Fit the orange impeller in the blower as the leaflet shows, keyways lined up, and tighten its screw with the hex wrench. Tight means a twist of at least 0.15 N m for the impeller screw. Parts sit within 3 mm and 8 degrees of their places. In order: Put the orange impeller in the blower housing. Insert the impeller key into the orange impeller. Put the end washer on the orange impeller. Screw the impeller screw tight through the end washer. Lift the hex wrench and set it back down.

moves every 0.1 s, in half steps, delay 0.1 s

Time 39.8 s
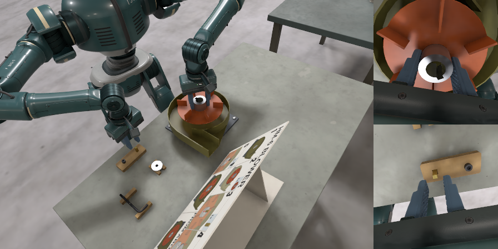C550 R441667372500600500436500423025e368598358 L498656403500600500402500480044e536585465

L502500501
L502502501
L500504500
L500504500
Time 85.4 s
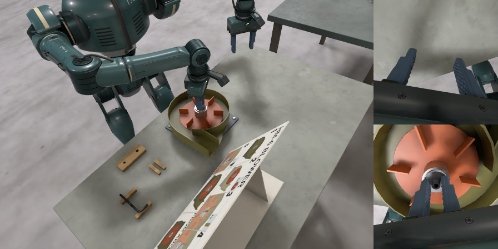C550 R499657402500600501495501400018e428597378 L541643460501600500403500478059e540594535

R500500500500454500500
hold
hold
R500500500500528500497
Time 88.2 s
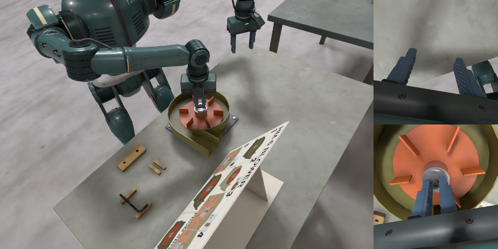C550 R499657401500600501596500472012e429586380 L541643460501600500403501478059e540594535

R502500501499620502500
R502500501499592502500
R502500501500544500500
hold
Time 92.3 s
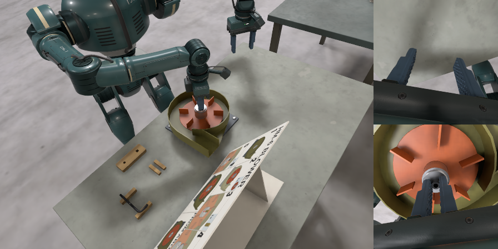C550 R499657401500600500515500401013e428597378 L541643460501600500403501478059e540594535

R500502500500596500500
R500502500500616500500
R500502500499618502500
R500502500499618502500
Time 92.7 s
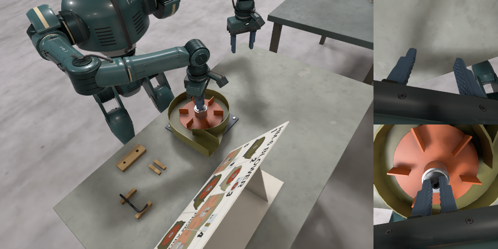C550 R499657401500600500448500414013e428596378 L541643460501600500403501478059e540594535

R500502500500620500500e500492500
R500502500500620500500
R502502501499618502500
R502502501499616502500
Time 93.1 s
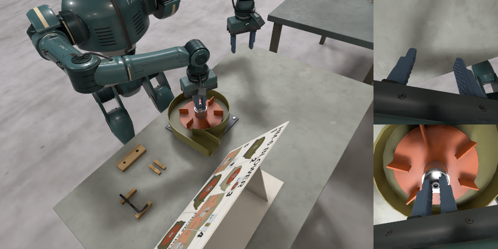C550 R499657401500600500401500487013e428595378 L541643460501600500403501478059e540594535

R502502501500618500500
R502502501498620499500
R502502501498620499500
R502502501500618500500
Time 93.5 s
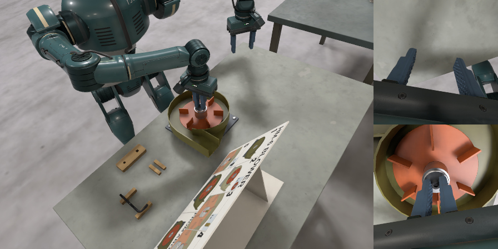C550 R499657401500600500428500569013e428593378 L541643460501600500403501478059e540594535

R502502501500618500500e500484503
R502502501499618502500
R503502500499620502500
R503502500499620502500
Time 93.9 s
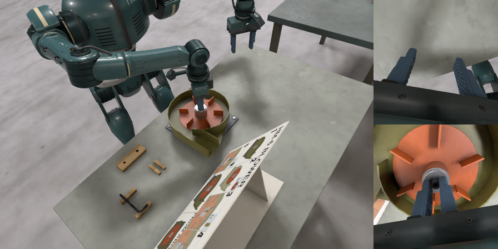C550 R499658401500600500497500600013e428591379 L541643460501600500403501478059e540594535

R503502500498618499500
R501502498498616499500
R501502498499620502500
R501502498499618502500
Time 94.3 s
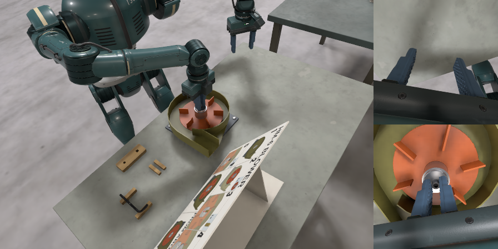C550 R499658402500600500576500565013e429589379 L541643460501600500403501478059e540594535

R501502498497618500500
R501502498497618500500
R501502498499618502500
R501502498499618502500
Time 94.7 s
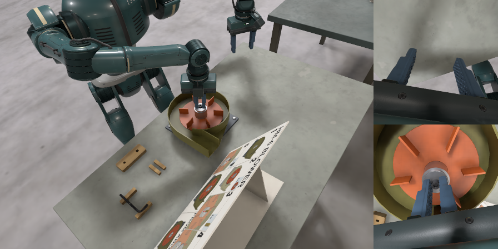C550 R499658402500600500596500471013e429586380 L541643460501600500403501478059e540594535

R500502500499610502500
R500500500500568500500
R500500500500524500500
hold
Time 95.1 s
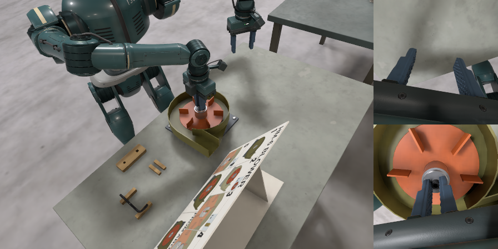C550 R499658402500600501559501420013e429584381 L541643460501600500403500478059e540594535

hold
R500500500500500500505
hold
hold
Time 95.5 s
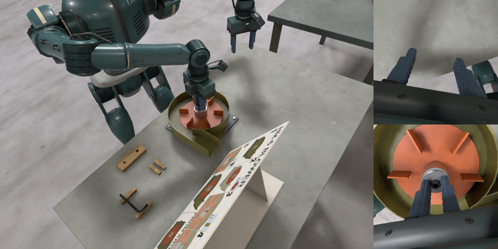C550 R499658402500600500559500419018e429584381 L541643460501600500403501478059e540594535

hold
R500500500500492500500
R500500500498454499500
R501500498500414497500
R500500500501396498500
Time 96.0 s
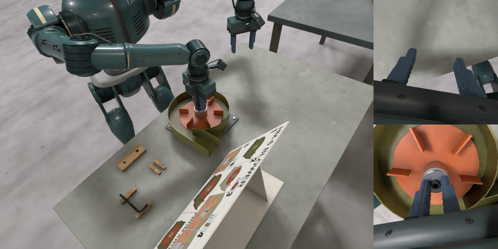C550 R499658402500600500570500429018e429585381 L541643460501600500403501478059e540594535

R498500499500390500500
R500500500500390500500
R502500501500390500500
R500500500500392500500
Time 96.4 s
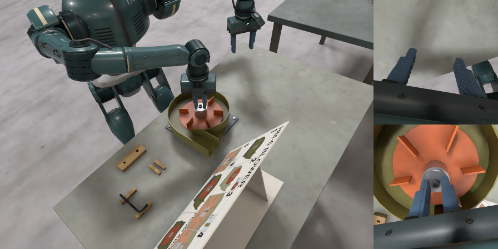C550 R499658401500600500599500511018e429588379 L541643460501600500403501478059e540594535

R500500500500392500500
R500500500500390500500
R500500500501390498500
R500500500501390498500
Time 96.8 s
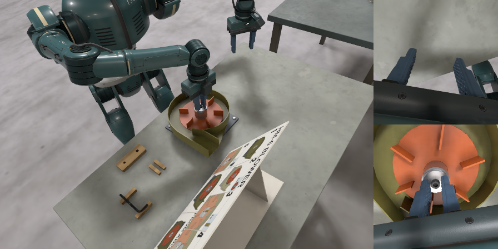C550 R499658401500600499560500580018e428591379 L541643460501600500403500478059e540594535

R500500500500390500500
R500500500500392500500
R500500500500392500500
R500500500500392500500
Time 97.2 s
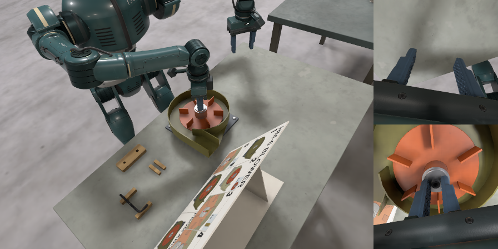C550 R499658401500600500492501600018e428592378 L541643460501600500403500478059e540594535

R500500500500392500500
R500500500502392501500
R500500500502390501500e500502500
R500500500501390498500
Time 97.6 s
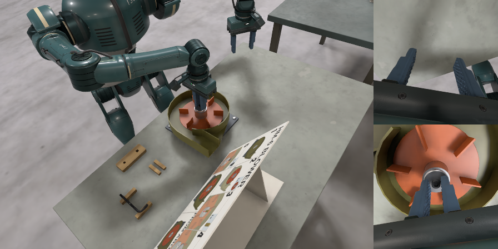C550 R499658401500600500416500554018e428594378 L541643460501600500403501478059e540594535

R500500500501390498500
R500500500500392500500
R502500501500392500500
R502500501500390500500
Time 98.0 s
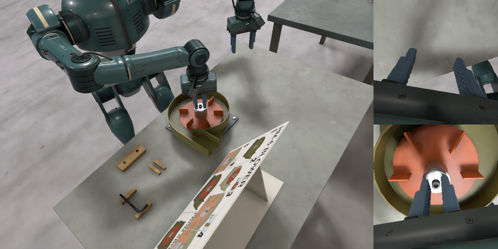C550 R499658401500600500403500476018e428595378 L541643460501600500403501478059e540594535

R500500500500398500493
R500500500500436500500
R500500500500478500500
hold
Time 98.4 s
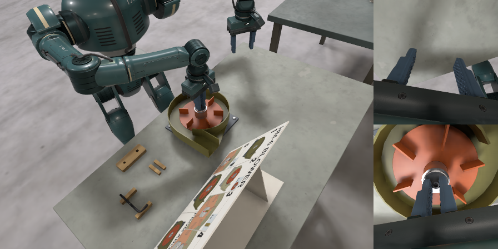C550 R499658401500600500432500426013e428596378 L541643460501600500403501478059e540594535

R500500500500508500500
R500500500500546500500
R500500500500586500500
R502500501500604500500
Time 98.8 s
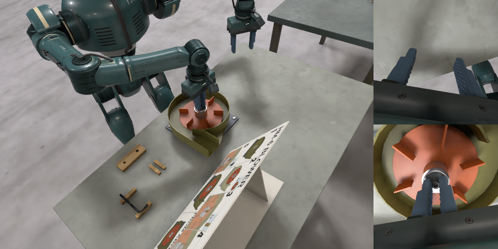C550 R499658401500600500418500443013e428596378 L541643460501600500403501478059e540594535

R502500501500608500500
R502500501500608500500e503490503
R502500501500610500500
R502500501500610500500
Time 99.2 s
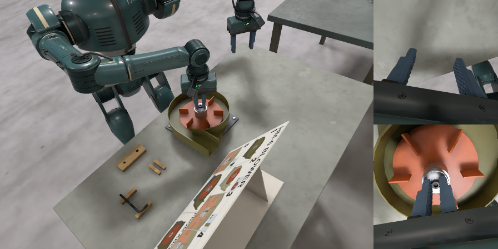C550 R499658401500600500402500521013e428594378 L541643460501600500403501478059e540593535

R502500501500608500500
R502500501498608499500
R502500501498608499500
R503500500500608500500
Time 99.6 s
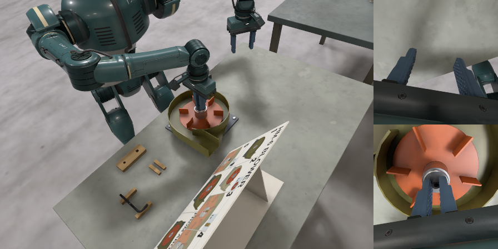C550 R499658401500600499448501586013e428593378 L541643460501600500403501478059e540594535

R503500500500610500500
R501500498500608500500
R501500498500608500500e500484503
R500500500498610499500
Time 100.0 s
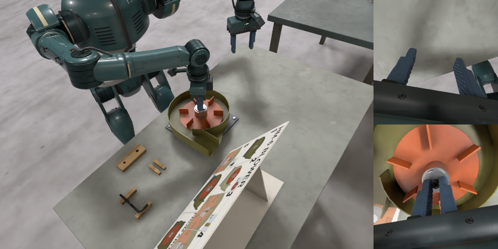C550 R499658401500600500527500596012e428591379 L541643460501600500403501478059e540594535

R500500500497608500500
R500500500500608500500
R500500500500608500500
R500500500499610502500
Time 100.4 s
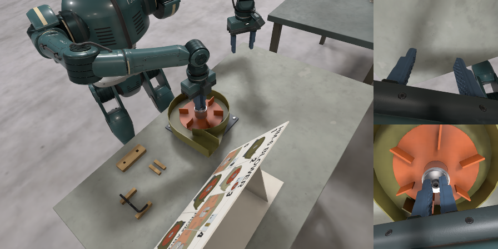C550 R499658401501600500589499546013e429588379 L541643460501600500403500478059e540594535

R500500500499608502497
R500502500500608500500
R500500500500610500500
R501500498499608502500
